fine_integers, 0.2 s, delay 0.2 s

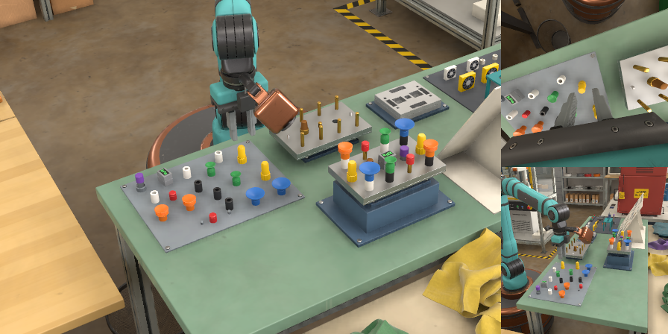R 630 -32 76, 0 0 -100, -30 95 0, 30. Camera 2078 -114 1068, -80 5 -60, 11 99 -6
63046,-3243,7577,4709,-31029,4,2981

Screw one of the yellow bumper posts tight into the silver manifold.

63160,-4139,6273,5532,-30899,30,2981
